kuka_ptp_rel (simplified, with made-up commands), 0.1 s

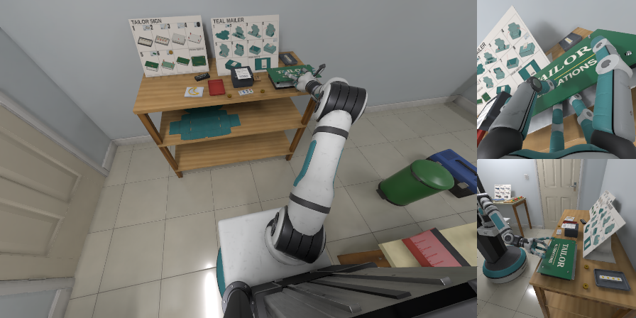R joints 33 49 74 121 37 47, 858 -359 870, 98 -2 -17, -17 0 -98, 27, tips 0 -12 147, 86 -28 146, 14 22 155, -12 22 155, -85 -28 147. Torso joints 429. Base. Head -11 55. Camera 13 170 1364, 56 -11 -82, -20 -98 0

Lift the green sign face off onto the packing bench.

PTP_REL {A1 -0.39, A2 1.00, A3 -2.32, A4 -2.36, A5 -1.37, A6 2.57}
GRIP(25.9)
